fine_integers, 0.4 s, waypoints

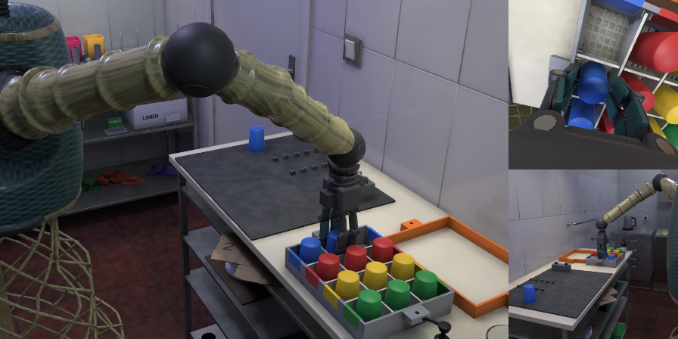R 751 -388 75, 0 0 -100, 21 -98 0, 56. Base. Camera 227 -1512 841, 25 87 -44, 96 -27 1
75101,-38788,7475,-31245,-3249,55,5640,0,0,0

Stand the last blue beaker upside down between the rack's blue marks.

75107,-38642,9792,-31255,-3250,37,5636,19,1,0
